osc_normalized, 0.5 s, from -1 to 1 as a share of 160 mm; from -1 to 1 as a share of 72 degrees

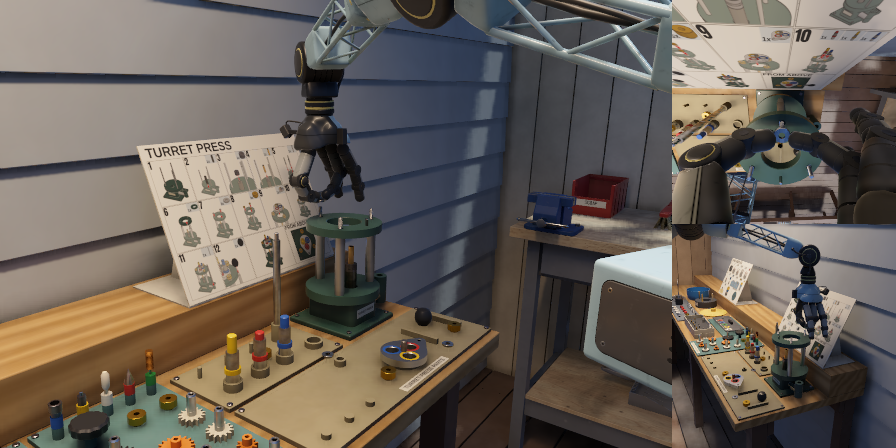R 971 47 246, 1 -4 -100, 38 -92 4, 14, tips 0 -22 158, 30 95 176, 0 15 160, -30 94 176. Camera -99 604 488, 85 -47 -24, -48 -88 2

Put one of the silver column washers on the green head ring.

[-0.002, -0.002, -0.093, 0.025, -0.004, 0.000, 1.00, 0.000, 0.000, 0.000, 0.000, 0.000, 0.000, 0.000, 0.000, 0.000, 0.000, 0.000, 0.000]
